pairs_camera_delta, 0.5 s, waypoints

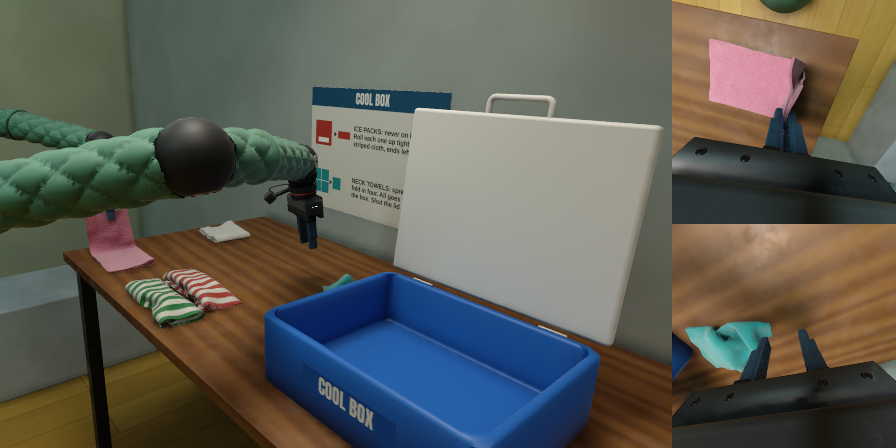R -71 44 1293, 8 94 35, -50 -26 82, 40. L -680 -25 1517, 5 98 17, -64 -10 76, 4. Camera 525, 3 -96 -27

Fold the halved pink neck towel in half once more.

R: position x=+0 y=+0 z=+0 | L: position x=+30 y=+8 z=-35 rotation rx=+13.1 ry=-2.5 rz=+10.6 grip=-3
